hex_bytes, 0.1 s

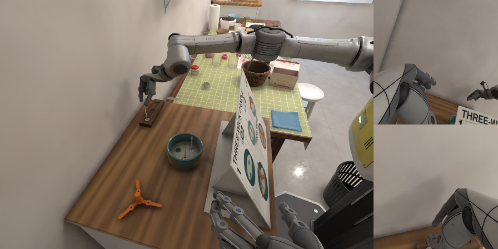R -180 478 637, -34 89 -30, -66 0 75, 7, tips 16 34 134, 17 68 136, 7 48 80, -11 43 71. L 110 321 138, -12 44 89, 98 19 4, 104, tips 9 10 133, 25 -112 135, 6 -113 135, -11 -113 131. Base. Camera 599, -1 70 72, 100 1 0

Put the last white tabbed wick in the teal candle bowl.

7D37F284D800800800EDB800800800800800800800800800800800800800800800800800800000800800800800800800800800800800800800800800800
